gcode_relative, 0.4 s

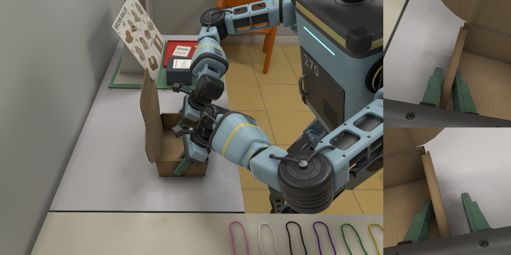R 528 -119 26, 49 -22 -85, -21 -97 13, 44. L 560 110 41, 54 7 -84, -6 -99 -12, 16. Base. Camera 623 679 733, -13 -73 -67, -98 17 1

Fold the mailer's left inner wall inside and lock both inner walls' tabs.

T1 G91 G1 X0.0 Y0.0 Z0.0 A0.0 B0.0 C0.0 S43.5
T2 G91 G1 X0.6 Y-1.0 Z-0.6 A-3.0 B0.1 C-2.0 S8.7
